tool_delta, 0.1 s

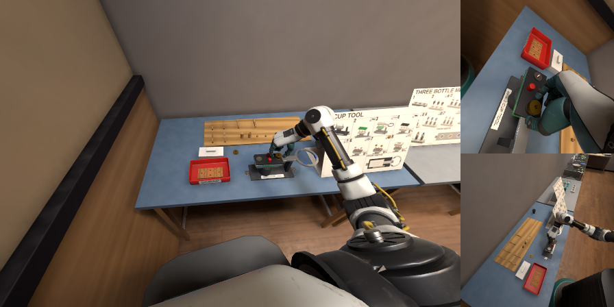R 208 537 438, 0 100 0, -100 0 7, 21, tips 16 21 125, 15 72 125, 7 44 74, -10 40 66, -21 39 60. Base. Head -15 50. Camera 663, 0 77 64, 100 0 0

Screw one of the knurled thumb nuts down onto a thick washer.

R500501500500500492499t500501500i500499500m500500500r500500500l500500500 B500500500
